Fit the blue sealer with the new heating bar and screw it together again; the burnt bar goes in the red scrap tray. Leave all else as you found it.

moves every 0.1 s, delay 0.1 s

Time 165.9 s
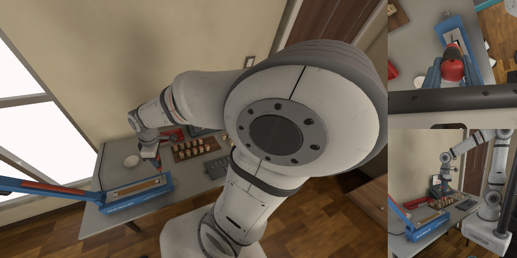C542 R460621333500600500501500400031e521518279

R500501500
R500498500
R500494500500496500500
R501494500501475500500
R501498500501453500500
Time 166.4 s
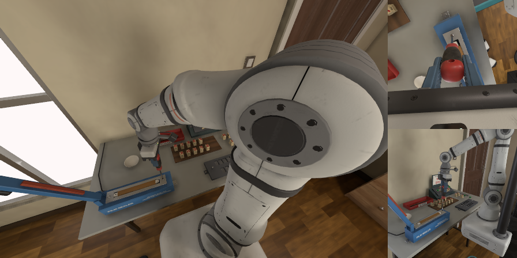C542 R460620333500600500507500400031e522518278

R501500500500442500500
R501500501500440499500
R501499501500439500500
R500500501500439500500
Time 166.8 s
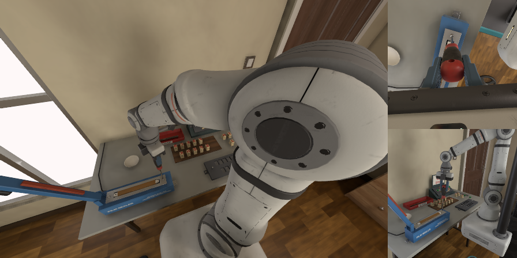C542 R461620333500600500580500439031e522518278

R500500501501439500500
R500500501501439500500
R501499500501439499500
R500499501501440499500
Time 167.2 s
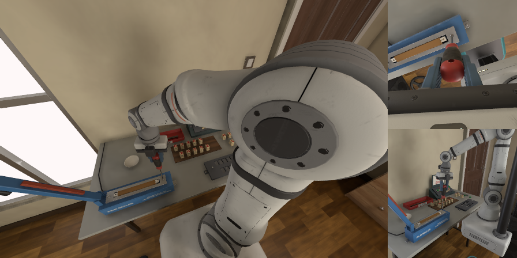C542 R461620333500600500597500525031e522518278

R499500501500440500500
R499500501500439500500
R499500501501439500500
R499499500501439500500
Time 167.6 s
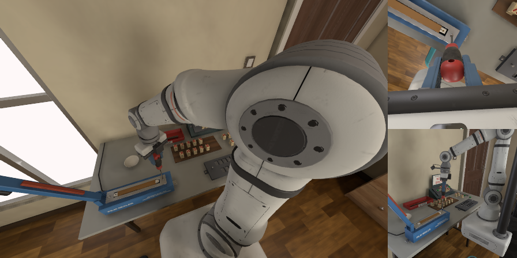C542 R461620333500600500541500591031e522518278

R499499500501439499500
R499500500501439499500
R499500500500439500500
R500499499500440500500
